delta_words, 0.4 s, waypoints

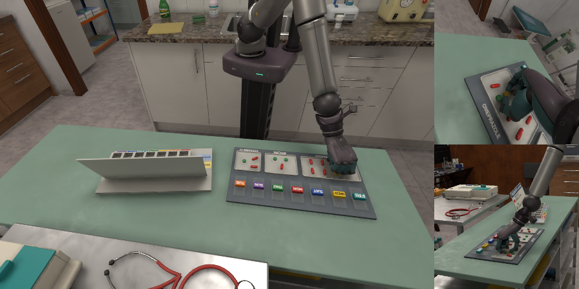R 379 605 486, 0 100 0, 42 0 -91, 4, tips 17 32 107, 18 59 108, 7 43 70, -10 41 62, -22 40 56. Base. Camera 1414, -3 69 72, 100 4 0

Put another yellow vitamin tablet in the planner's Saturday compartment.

R up 5 close 3t500501500i500498499m500500500r500500500l500500500 B500500500
